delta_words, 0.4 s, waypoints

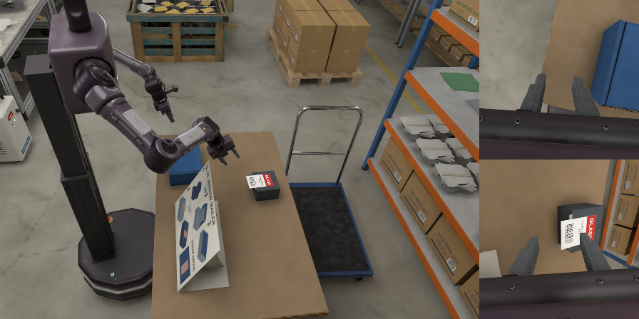R 34 1099 1140, 50 86 15, 82 -52 24, 54. L -277 1139 1469, 32 94 10, 30 0 -95, 35. Base. Camera 1288, 5 69 72, 100 -6 0

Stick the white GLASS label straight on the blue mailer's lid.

R right 80 down 65 near 31 cw 5 tipleft 1 L right 0 close 1 B500500500
